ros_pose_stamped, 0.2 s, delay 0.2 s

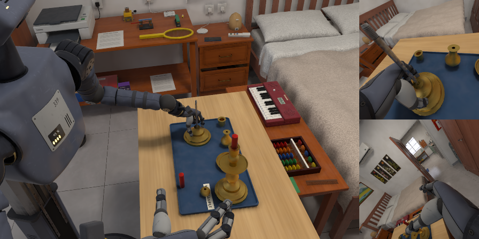R 521 -209 556, 6 98 -19, 100 -6 -2, 96, tips 15 -12 123, 21 106 124, 4 106 125, -13 107 122, -28 104 102. L 390 518 54, 24 -15 -96, -52 -86 0, 41, tips 12 -8 124, 14 -83 125, 6 -45 63, -10 -43 56, -22 -42 51. Camera 592 -514 1005, -20 74 -64, 98 21 -6
right_pose: {position: {x: 0.5205, y: -0.2094, z: 0.5563}, orientation: {x: -0.565, y: -0.524, z: -0.461, w: 0.442}}
right_gripper: {position: 0.0960}
right_thumb: {thumb_x: 0.0149, thumb_y: -0.0120, thumb_z: 0.1231}
right_index: {index_x: 0.0211, index_y: 0.1056, index_z: 0.1242}
right_middle: {middle_x: 0.0039, middle_y: 0.1063, middle_z: 0.1253}
right_ring: {ring_x: -0.0125, ring_y: 0.1067, ring_z: 0.1216}
right_little: {little_x: -0.0281, little_y: 0.1043, little_z: 0.1022}
left_pose: {position: {x: 0.3905, y: 0.5183, z: 0.0541}, orientation: {x: 0.953, y: -0.265, z: 0.139, w: 0.041}}
left_gripper: {position: 0.0409}
left_thumb: {thumb_x: 0.0121, thumb_y: -0.0080, thumb_z: 0.1240}
left_index: {index_x: 0.0137, index_y: -0.0826, index_z: 0.1252}
left_middle: {middle_x: 0.0062, middle_y: -0.0452, middle_z: 0.0630}
left_ring: {ring_x: -0.0101, ring_y: -0.0432, ring_z: 0.0557}
left_little: {little_x: -0.0220, little_y: -0.0418, little_z: 0.0512}

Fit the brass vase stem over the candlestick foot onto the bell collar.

right_pose: {position: {x: 0.5204, y: -0.2095, z: 0.5565}, orientation: {x: -0.565, y: -0.523, z: -0.461, w: 0.441}}
left_pose: {position: {x: 0.3703, y: 0.5310, z: 0.0719}, orientation: {x: 0.953, y: -0.265, z: 0.139, w: 0.041}}
left_gripper: {position: 0.0506}
left_thumb: {thumb_x: 0.0149, thumb_y: -0.0022, thumb_z: 0.1241}
left_index: {index_x: 0.0148, index_y: -0.0905, index_z: 0.1254}
left_middle: {middle_x: 0.0063, middle_y: -0.0443, middle_z: 0.0728}
left_ring: {ring_x: -0.0100, ring_y: -0.0417, ring_z: 0.0624}
left_little: {little_x: -0.0209, little_y: -0.0393, little_z: 0.0575}
